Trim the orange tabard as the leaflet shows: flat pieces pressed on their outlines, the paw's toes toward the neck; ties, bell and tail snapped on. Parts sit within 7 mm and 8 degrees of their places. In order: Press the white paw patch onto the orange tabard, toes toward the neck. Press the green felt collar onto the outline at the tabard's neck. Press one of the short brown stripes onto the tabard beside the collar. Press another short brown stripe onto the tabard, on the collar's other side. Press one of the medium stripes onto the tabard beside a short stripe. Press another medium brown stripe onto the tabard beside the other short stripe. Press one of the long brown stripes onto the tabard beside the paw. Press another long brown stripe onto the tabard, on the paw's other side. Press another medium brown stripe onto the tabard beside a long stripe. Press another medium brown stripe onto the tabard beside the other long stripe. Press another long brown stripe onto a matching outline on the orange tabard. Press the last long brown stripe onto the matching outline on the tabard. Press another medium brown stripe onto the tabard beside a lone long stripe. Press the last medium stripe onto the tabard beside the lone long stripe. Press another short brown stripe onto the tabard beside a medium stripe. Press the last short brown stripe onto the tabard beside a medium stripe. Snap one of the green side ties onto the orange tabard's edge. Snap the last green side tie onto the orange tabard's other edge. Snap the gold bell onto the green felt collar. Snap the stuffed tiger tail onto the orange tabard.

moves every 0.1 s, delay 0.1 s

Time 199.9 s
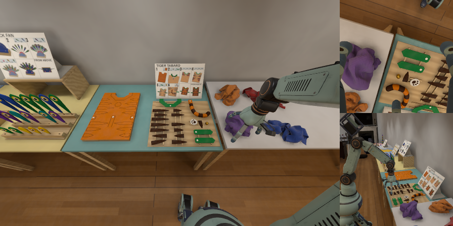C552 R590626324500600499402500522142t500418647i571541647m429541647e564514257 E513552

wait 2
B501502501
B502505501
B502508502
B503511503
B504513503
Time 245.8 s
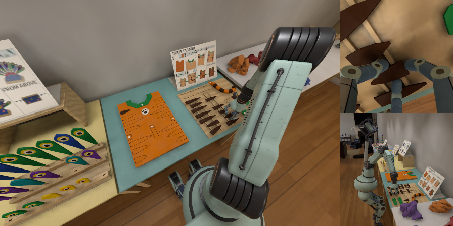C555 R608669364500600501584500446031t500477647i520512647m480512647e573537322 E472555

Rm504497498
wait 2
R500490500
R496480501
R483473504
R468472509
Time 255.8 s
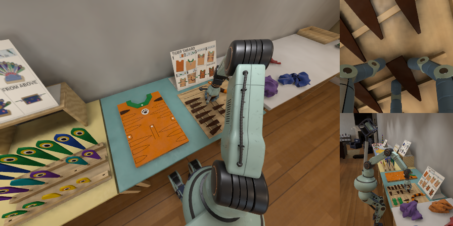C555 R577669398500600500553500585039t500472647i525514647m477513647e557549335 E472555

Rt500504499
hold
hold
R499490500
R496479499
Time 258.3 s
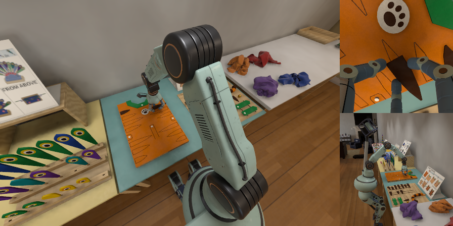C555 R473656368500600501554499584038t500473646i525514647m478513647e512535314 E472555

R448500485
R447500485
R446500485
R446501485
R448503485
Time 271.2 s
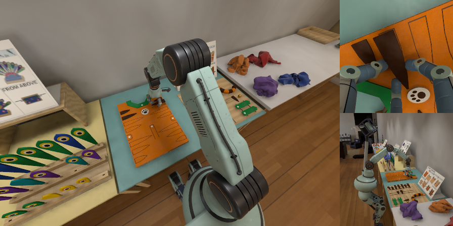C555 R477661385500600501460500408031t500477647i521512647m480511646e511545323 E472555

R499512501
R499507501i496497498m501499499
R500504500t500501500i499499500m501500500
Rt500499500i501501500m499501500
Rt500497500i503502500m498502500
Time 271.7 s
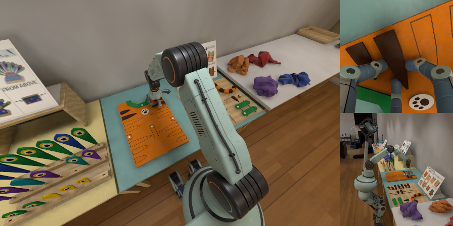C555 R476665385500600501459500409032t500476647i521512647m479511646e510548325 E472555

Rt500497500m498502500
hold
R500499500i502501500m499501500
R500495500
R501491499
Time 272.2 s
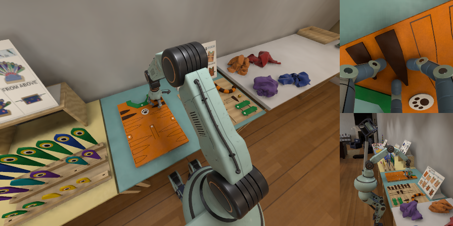C555 R476665385500600500459500409038t500473647i524514646m477513647e510548325 E472555

R508493498m499500500
R516497496
R518500496
R514503497i499500500
R507507499
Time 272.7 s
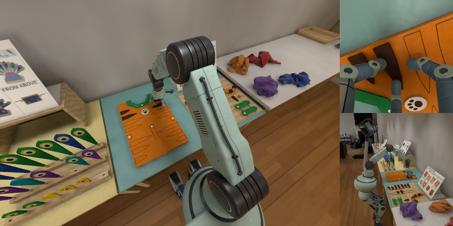C555 R483663383500600501459500409039t500473647i524514646m476513647e513543323 E472555

R502510499
R500507500
Rt500499500
hold
Rm500500501
R500504499
R500497500t500499501
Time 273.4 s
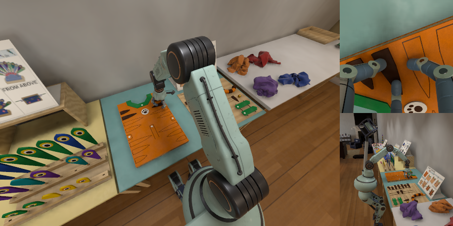C555 R483664383500600501459501409038t500473646i523514646m476514646e513544324 E472555

R504489500499501499500t500494501i504502500m496503501
R517482503499507500500t500495500
R532481504500514500500t500497500m497502500
R542487506500522500500
R546494507499528500500
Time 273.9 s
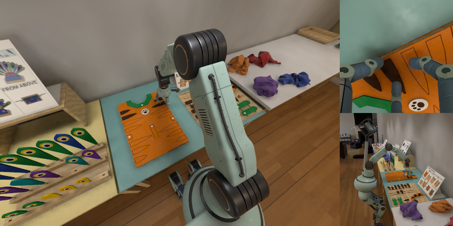C555 R493657384500600501446500416047t500468647i527516646m473516647e518539322 E472555

R548498508499532500500
R548500507500532499500
R548500507500532499500
R549501507500533500500
R546504507500531500500
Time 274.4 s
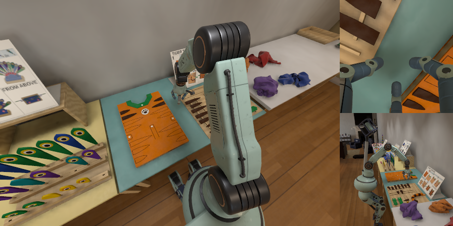C555 R522656389500600500406500467047t500468647i527516646m473516647e532536323 E472555

R542507506500530500500
R532509505500523499500
R521509503500515499500
R510506501500507500500
hold
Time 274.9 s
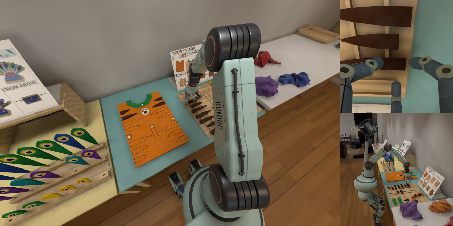C555 R537660391500600500400500503047t500468647i527516646m473516647e537538326 E472555

R500500500
hold
R500502501
R501509502
R503517503
R502518502500501500500
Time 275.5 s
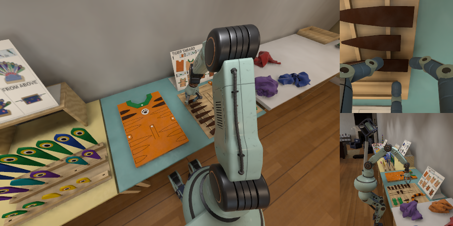C555 R537662391500600500400500503047t500468647i527516646m473516647e538539328 E472555

R501515501
R500510500
R500506500
R500503500
hold
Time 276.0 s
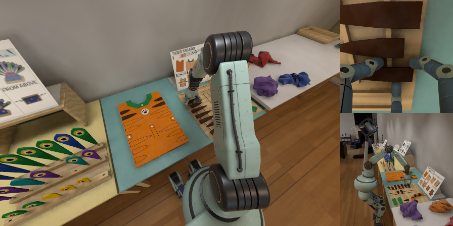C555 R538669392500600500400500504047t500468647i527516646m473516647e538543331 E472555

Rt500506500i496497500m505497500
hold
Rt500506500i496498500m505497500
Rt500501499i495498500m501499499
Rt500504498i495498498m506496497
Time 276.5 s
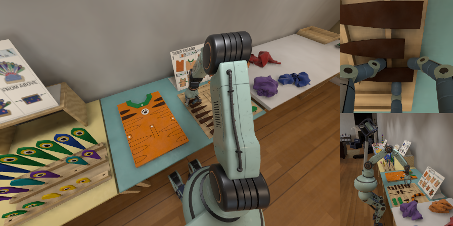C555 R538669392500600500400500504040t500473647i525514647m475515648e538543331 E472555

Ri496498498
Ri498499499
hold
Ri499501500
Rm504495499
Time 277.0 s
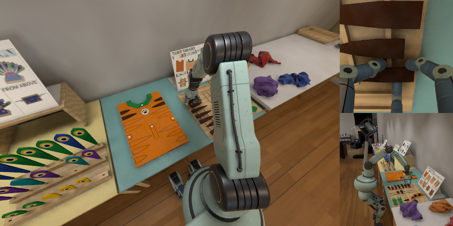C555 R538669392500600500400500504037t500474646i522512646m477515646e538543331 E472555

hold
R500499500
R499490499
R497481498
R485474493
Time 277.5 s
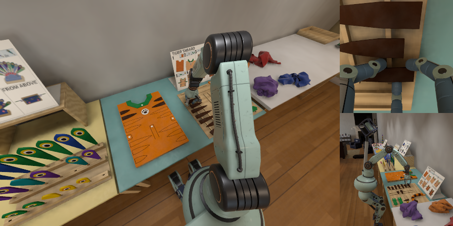C555 R538668391500600500400500504037t500474646i522513646m477514647e538542330 E472555

R471472487
R460479482
R454490479
R452497479499501500500
R452499479
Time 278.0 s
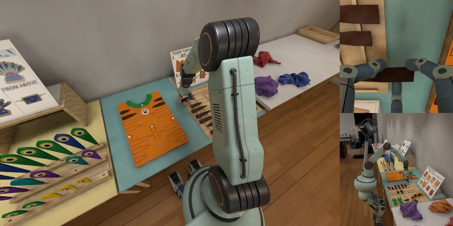C555 R519656383500600501400500504037t500474646i522513646m477514647e529533320 E472555

R452500478
R451500477
R451500478500501500500
R450501478
R452501479
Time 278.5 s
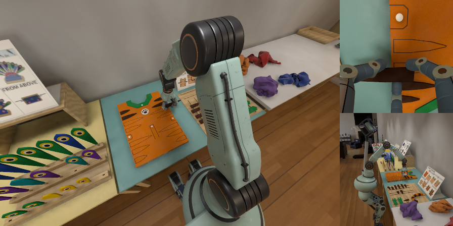C555 R495656372501600501400501506037t500474646i522513646m477514647e520532315 E472555

R452500479499501501500
R452499478
R451500477
R452500478
R452500478
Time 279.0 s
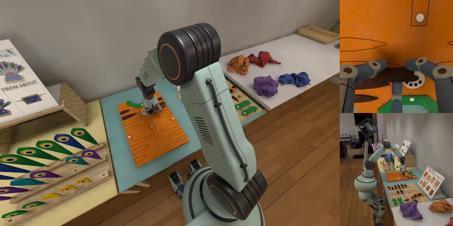C555 R466656359501600500400501507037t500474646i522513646m477514647e506535310 E472555

R452500479500501501500
R451501478
R452504479
R456507481i501500500m504495498
R466510485499501501500
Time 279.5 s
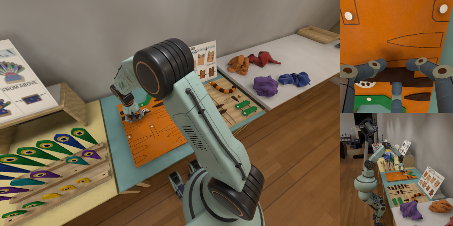C555 R442657348501600500400501508037t500474646i522513646m477514647e496540306 E472555

R478510490
R490507495
hold
R500500500i499501500
hold
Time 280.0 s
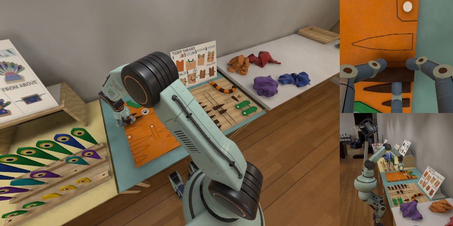C555 R432661343500600500400500509037t500473646i523512646m477514647e489545305 E472555

hold
R499504501
R499509502
R499510502
R500508501t500502500m503496499
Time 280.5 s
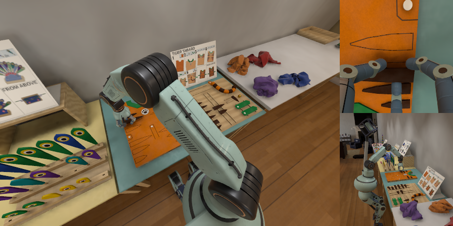C555 R432663344500600500400500509038t500474646i524512646m476514647e489546306 E472555

Rt500501500i499500500m501499500
Rt500499500i501501500m499501500
Rt500497500i503502500m498502500
Rt500497500m498501500
hold
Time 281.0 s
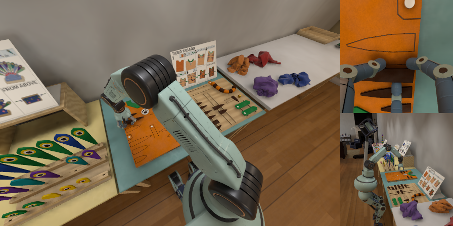C555 R432665344500600500400500509041t500472647i525513646m474515647e488547306 E472555

Rt500498500i501501500
hold
Ri501501501
R500495500i501501500
R501491501m500500499
R504492509i500501500
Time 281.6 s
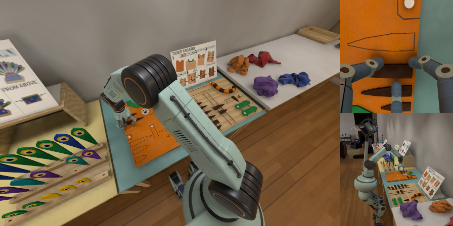C555 R432663344500600500400500509046t500469647i527515647m473516647e488547306 E472555

R507497517
R508502519
R507504516
R504507509
R502509503501500500500
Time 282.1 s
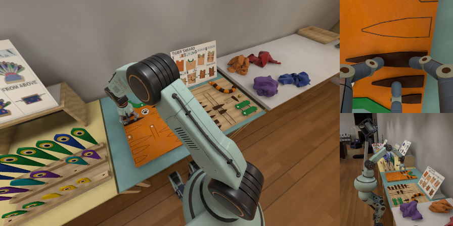C555 R435663352500600499400500509047t500469647i527516647m473516646e490548309 E472555

R500507500
hold
hold
R501496500
R505486500500499500500
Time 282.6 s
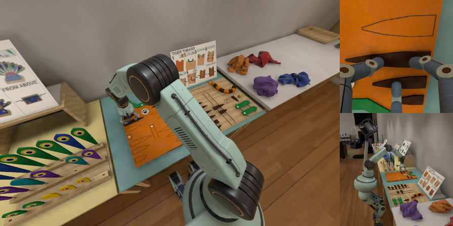C555 R435664352500600500400500509047t500469646i527516646m473516646e490549310 E472555

R520480501500497500500
R537481503500494500500
R548488505500490500500
R552495505500487500500
R552499505500486499500
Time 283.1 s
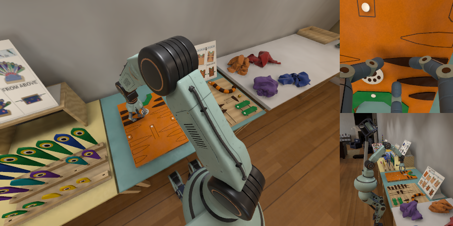C555 R452656354500600500400500497047t500469647i527516647m473516646e499538308 E472555

R552500505500486499500
R552500505500486499500
R553500505500485499500
R552500505500485499500
R552500505500486499500
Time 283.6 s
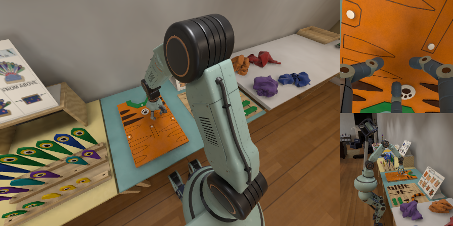C555 R483656357500600500406500467047t500469647i527516647m473516646e516528308 E472555

R553500505500486499500
R553500505500486500500
R553500505500485500500
R552500505501486499500
R552500505501486499500
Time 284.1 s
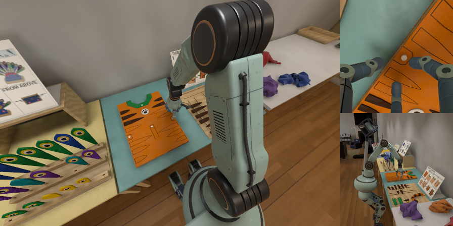C555 R509656359499600500416499446047t500469647i527516647m473516646e526525308 E472555

R553500505500485499500
R553500505500485499500
R553501505500486499500
R550504505500486499500
R547508505500486499500
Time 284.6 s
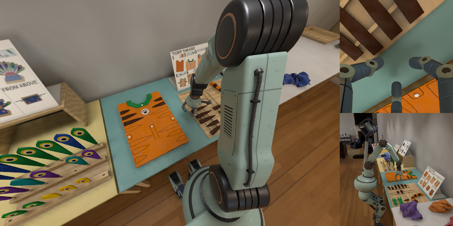C555 R538656362499600500434499425047t500469647i527516647m473516646e537523310 E472555

R536511504500490499500
R523510502501494499500
R511507501
R504502500500499499500
R500500500
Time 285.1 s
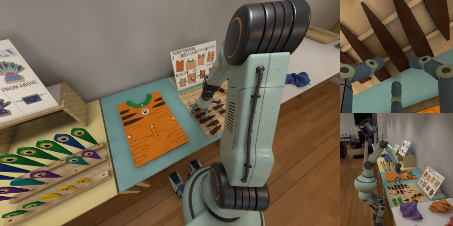C555 R552661364499600500444500417047t500469647i527516647m473516646e544526315 E472555

hold
R500502500
R499509500
R499516500
R499517500
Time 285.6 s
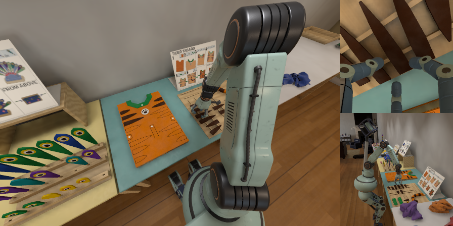C555 R552664364500600500445500417047t500469647i527516647m473516646e544528317 E472555

R500513500
R500510500
R500507500
hold
hold
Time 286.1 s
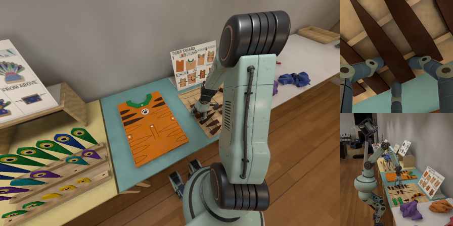C555 R552669364500600500444500417046t500469647i527516647m473516646e544531320 E472555

Rt500505500i496498500m503498500
hold
Rt500505500i496497500m503498500
Rt500500499i501500500m504498500
Rm504498500
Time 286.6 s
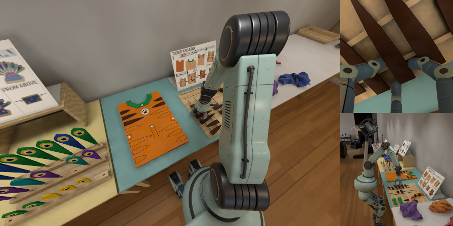C555 R552669364500600500444500417041t500472647i525515647m475514646e544531320 E472555

Rt500503499i496498498m501499499
Rt500505499i493496498m503499499
hold
Ri496497499m503499499
hold
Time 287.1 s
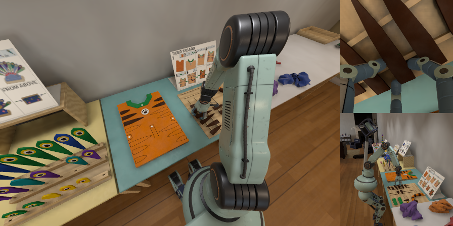C555 R552669364500600500444500417038t500473646i524515647m477513646e544531320 E472555

hold
R500497500i495496498
R500494500
R499490500
R498487500500503500500
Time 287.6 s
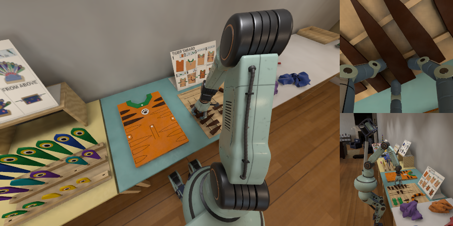C555 R552667364500600500444500417038t500474646i525514647m477512646e544530320 E472555

R495483501500511500500
R491482501500519500500
R485483502500527500500
R480486504500533500500
R477490505499534500500i495497498m503501499
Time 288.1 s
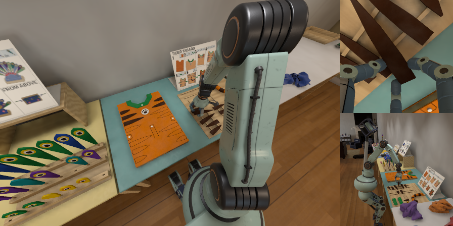C555 R545658365501600500416501445038t500474646i525514647m477512646e541525313 E472555

R475494504499534501500
R475496504500534501500
R475498505500535500500
R475500505500535500500
R474500505500535501500
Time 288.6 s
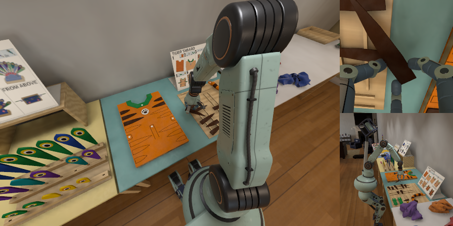C555 R532656367501600500400501506038t500474646i525515647m477513646e535525312 E472555

R474500504500535501500
R474500504500535501500
R475500505500534501500
R475500505500535501500
R475500505500535500500
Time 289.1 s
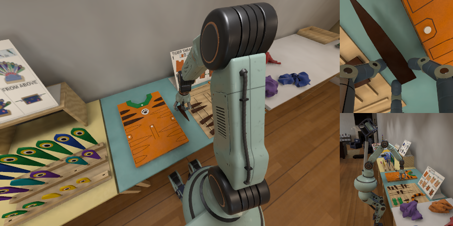C555 R519656369500600500420500560038t500474646i525515647m477513646e531527313 E472555

R475500504500534500500
R474500504500534501500
R475500505500535501500
R475501505500535501500
R475502504500535501500
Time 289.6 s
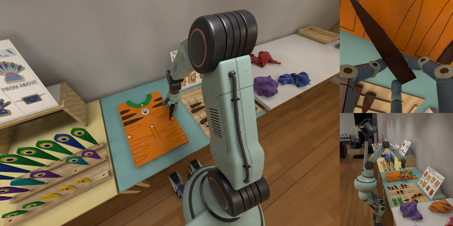C555 R506656372500600500473500596038t500474646i525515647m477513646e525529315 E472555

R476504504500534500500
R479506504500534500500
R482507503500534501500
R487506503500532501500
R490505502500525500500
